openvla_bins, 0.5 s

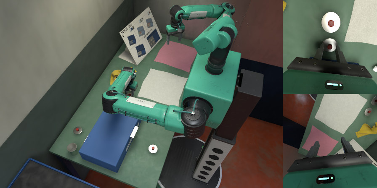R 216 -353 1497, 2 63 78, -95 25 -18, 73. L -84 -6 1596, 1 63 78, 93 28 -24, 38. Base. Camera 2135, -1 -62 -78

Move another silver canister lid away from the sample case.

128 128 128 128 128 128 168 85 102 118 128 128 128 89 128 128 128
